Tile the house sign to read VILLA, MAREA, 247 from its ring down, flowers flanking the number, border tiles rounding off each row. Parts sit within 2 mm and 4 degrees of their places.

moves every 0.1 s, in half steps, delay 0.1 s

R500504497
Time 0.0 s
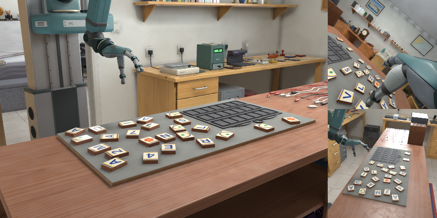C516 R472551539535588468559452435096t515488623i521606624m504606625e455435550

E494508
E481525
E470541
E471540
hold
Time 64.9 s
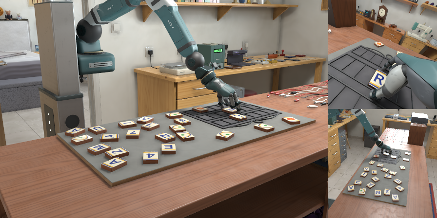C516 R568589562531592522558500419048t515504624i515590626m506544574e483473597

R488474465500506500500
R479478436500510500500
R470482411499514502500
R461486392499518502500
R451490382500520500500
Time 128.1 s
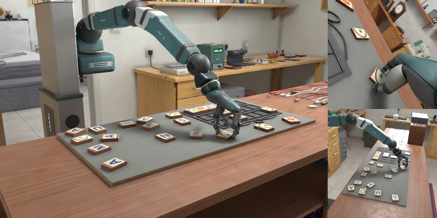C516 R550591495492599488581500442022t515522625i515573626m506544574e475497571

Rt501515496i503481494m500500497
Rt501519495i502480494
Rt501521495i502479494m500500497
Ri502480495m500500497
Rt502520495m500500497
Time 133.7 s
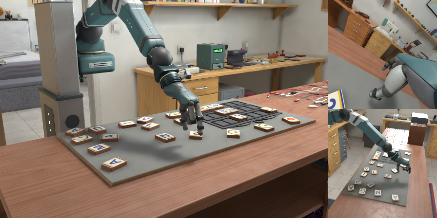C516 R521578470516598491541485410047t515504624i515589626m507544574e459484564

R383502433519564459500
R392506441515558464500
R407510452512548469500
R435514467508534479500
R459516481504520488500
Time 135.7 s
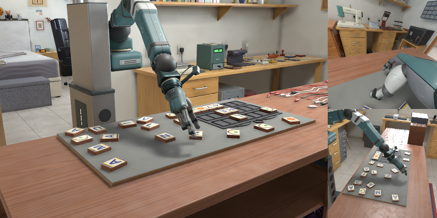C516 R523581475549586489477500403047t515504624i515589626m507544574e476487578

B560501507
B555500504
B546500502
B536500503
B524500503
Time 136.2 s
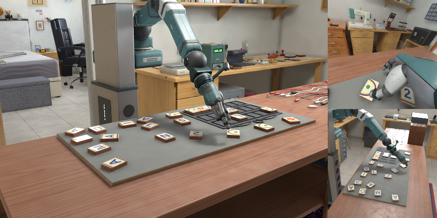C516 R553581497549587490479500402047t515504624i515589626m507544574e501487597

B512500501
hold
hold
hold
hold
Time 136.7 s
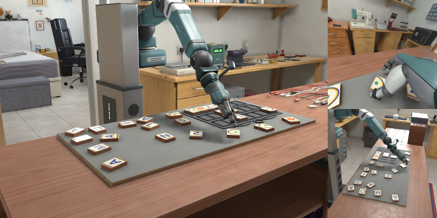C516 R557581499549586490480500402047t515504624i515589626m507544574e507487601

hold
hold
hold
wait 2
R501516496
R503530490
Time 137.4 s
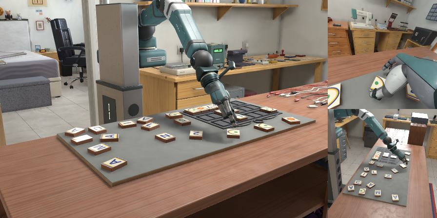C516 R557581500549586490480500402047t515504624i515589626m507544574e507487601

R501534488
R502524491
hold
R500504500
R498500499
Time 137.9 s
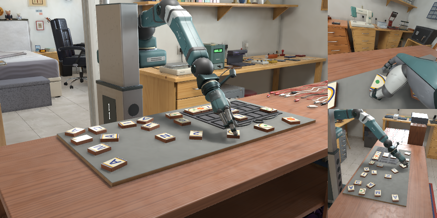C516 R558587498549587490480500402047t515504624i515589626m507544574e507494599

hold
hold
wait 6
R498500506500498503500
R494504511501496506500
R495510509
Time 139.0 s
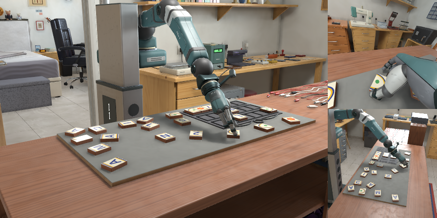C516 R557587498549587490480500402047t515504624i515589626m507544574e507494599

R498516503
R500518500
R500514500t500507500i500495500
Rt500513500i500489500
Rt500513500i500489500
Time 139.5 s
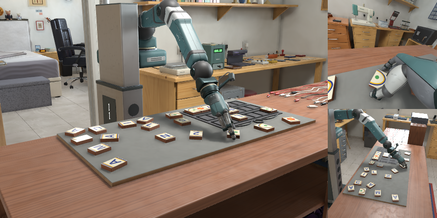C516 R556591499547588491481500402046t515505624i515588626m507544574e507495599

R500502500t500511500i500489500
Rt500501500i501498500
Rt500508499i501490499m500500498
Rt501516497i502483497m500500497
Rt501519497i502481497
Rt501522496i502479496m500500497
Rm500500497
Rm500500497
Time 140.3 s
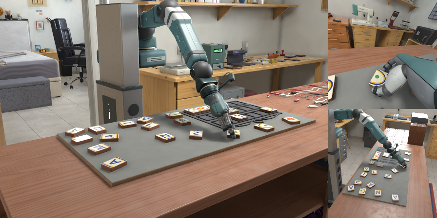C516 R556591499547588491481500402033t516514624i516579625m507544569e507495599

R500500500t500521497m500500497
hold
R500494500m500500497
R500488500
R500478500m500500497
R503472502499498502500
R512470517501488511500
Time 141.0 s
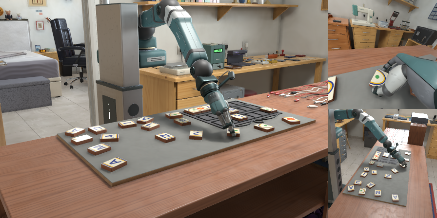C516 R556589499547588491481500402033t515514624i515579625m507544565e507493599

R523474533504474524500t502521497m500501499
R532478550507458536500
R538482565509446545500
R540486576509436547500
R538488582510430549500
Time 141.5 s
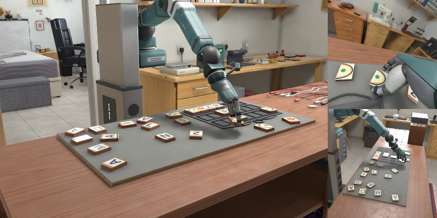C516 R562583509525597505509503400033t515514624i515579625m507545563e510486603

R533492581512428547500
R530492582513426543500
R528494582512424540500
R524494580513424538500
R520496576516422535500
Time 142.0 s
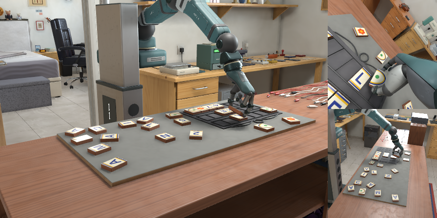C516 R568581531477596515564526427033t515514624i515579625m507545563e518482609

R518498575516422532500
R516498573518420529500
R516496571519420527500
R515498569522420524500t503521496
R514500567521420522500
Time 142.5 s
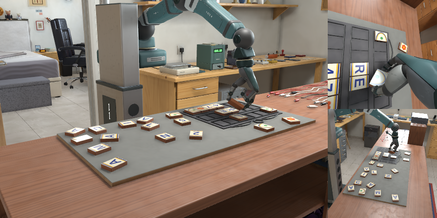C516 R571579550445584498583554490033t515514624i515579625m507545563e525483614

R514500564524420518500
R512502563527420518500
R513504561529420515500
R513504561530422513500
R515504559534422511500
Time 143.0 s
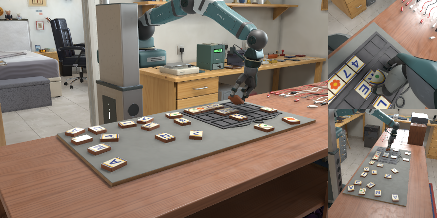C516 R574579566443578472555561557033t517514624i515579625m507545563e533486619

R515504559535422510500
R516508561539424508500
R518506562541426506500
R517506563544426506500
R515506562545430504500
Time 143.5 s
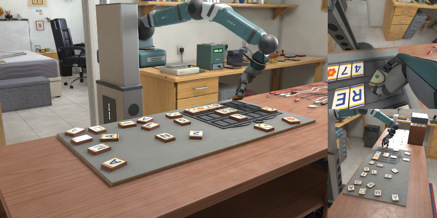C516 R579581582461585465495536593033t517514624i515579625m507545563e541493625

R513508555543438503500
R512510547537450501500
R507512533527464501500
R504512524519478502500
R501508511510490500500
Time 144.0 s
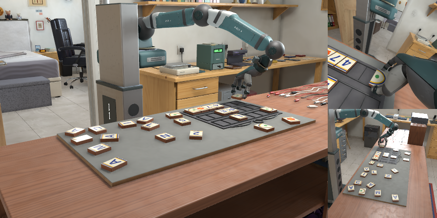C516 R583583595474594479449505586033t517514624i515579625m507545563e546500630

hold
Rt500521497
hold
R500500500500500500500t500519497i501481497
Rt500516498i501485498
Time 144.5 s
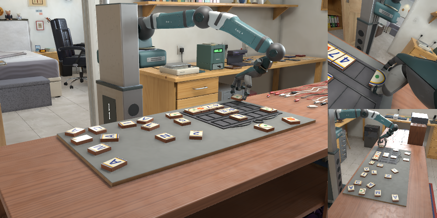C516 R584585598475595483443500582033t516514624i515579625m507545563e547501630

Rt501513498i501487498
Rt500512499i501489499
Rt500510499i501490499
hold
Rt501509499i501491499
Ri501492499
R497502500t501508499
R495504504
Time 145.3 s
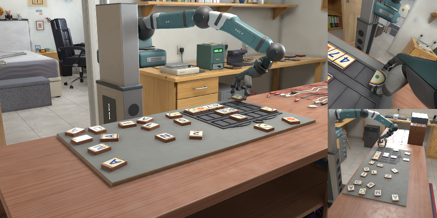C516 R584585598475595483443500582034t516513624i515580625m507545563e547501630

R498512503
R499518502
R500520500t500508500m500500501
R500514500
R500508500
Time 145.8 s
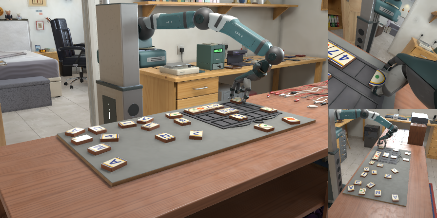C516 R583588598475595483443500582034t516513624i515579625m507545563e547503630

R498506499
R498504499
hold
R500502500
hold
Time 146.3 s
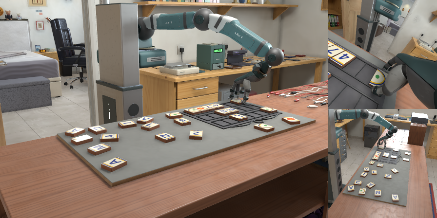C516 R583589598475595483443500582034t515513625i515579625m507545564e547504630

hold
Rt500506500i500495500
Rt500502500i500498500
Rt500499500i500501500
Rt500497500i500503500
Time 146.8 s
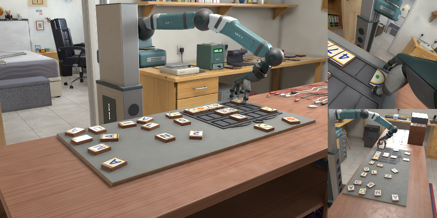C516 R583590598475595483443500582035t515512625i515580625m507545564e547504630

Rt500495500i500505500
Rt500491500i500510500m500499505
Rt500493500i500510500m500500506
Ri500505500m500500506
Rt500499500i501500500m500500506
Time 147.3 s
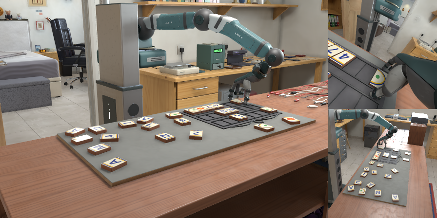C516 R583590598475595483443500582049t515504625i515591625m507544568e547504630

Ri500498500
R500496500t500501500
R500486500m500500502
R500478497498502499500
R499476484488512499500
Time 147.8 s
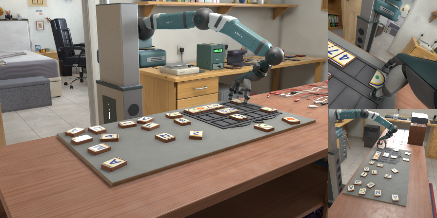C516 R583588598475595483443500582048t515504625i515589625m507544574e547503630

R502476468477526497500
R502482451465542496500
R504484440456556494500
R503486434455564493500
R504486430455570490500
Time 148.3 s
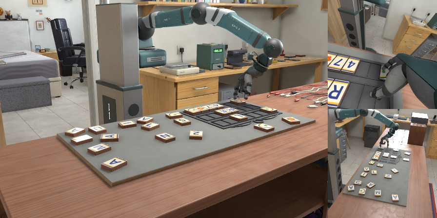C516 R583583586469589467475526593048t515504625i515589625m507544574e544497627

R504488430456574489500
R504490430460574487500
R504490430464576485500
R505492428465576483500
R505496428469576481500
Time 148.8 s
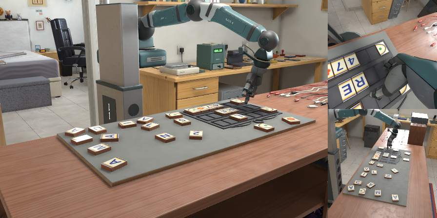C516 R584579567452579462539558572048t515504625i515589625m507544574e538493621

R505500428472578478500
R506502426474578475500
R506502424475578473500
R504506422478578470500
R506508421480576467500
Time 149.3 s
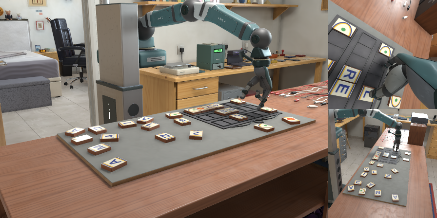C516 R585580548448583480583555511048t515504625i515589625m507544574e532494615

R505510418483574464500
R504512417485574461500
R500514414486574459500
R499514413489570456500
R497514422489562459500
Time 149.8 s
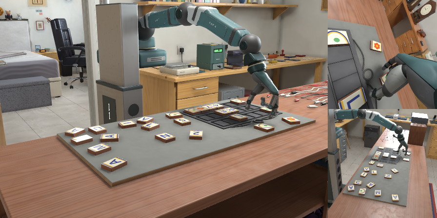C516 R587583527472596497581522445048t515504625i515589625m507544574e527498609

R496516434493550464500
R495518454494536472500
R496518469496524482500
R498512486497512490500
hold
